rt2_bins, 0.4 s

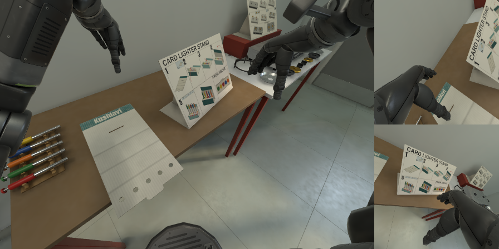R 419 -299 289, 0 1 -100, 100 0 0, 96, tips 15 -12 123, 21 106 124, 4 106 125, -13 107 122, -28 104 102. L 601 79 296, 0 0 -100, -100 0 0, 96, tips 15 12 123, 21 -106 124, 4 -106 125, -13 -107 122, -28 -104 102. Base. Camera 139 -25 490, 64 -16 -75, -21 -98 2

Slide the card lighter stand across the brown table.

0 129 131 129 127 128 128 0 128 128 128 128 128 128 128 128 128 128 128 128 128 128 128 129 131 127 127 128 128 0 128 128 128 128 128 128 128 128 128 128 128 128 128 128 128 125 118 122
